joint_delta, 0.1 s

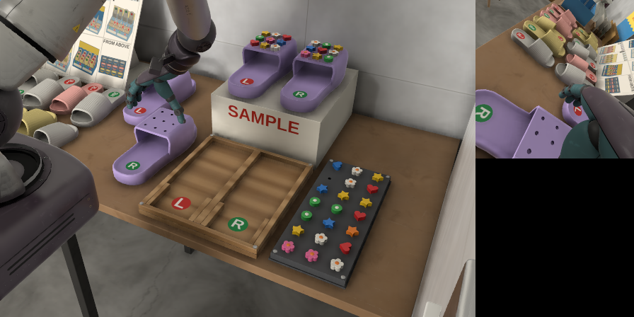R joints 22 54 25 95 26 40 -115, 515 86 89, -1 -1 -100, 2 100 -1, 96, tips 15 -23 117, 21 117 117, 4 118 119, -13 118 115, -28 115 94. Torso joints 747. Base. Camera -232 -516 656, 71 37 -59, 46 -89 0

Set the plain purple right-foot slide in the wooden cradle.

R499511500496500493495500t500500500i500499501m500500500r500500500l500499501 B500500500
